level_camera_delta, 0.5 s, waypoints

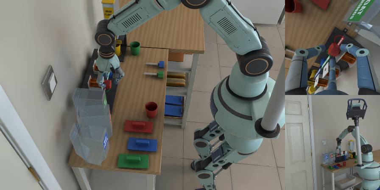R -152 883 826, -6 100 0, -99 -6 9, 47, tips 0 -30 147, 27 16 146, -28 16 146. Base. Camera 1878, -1 76 64, 100 1 0

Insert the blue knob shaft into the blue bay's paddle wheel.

R557468553500500500499t500501499i500500500m500500500 B500500500
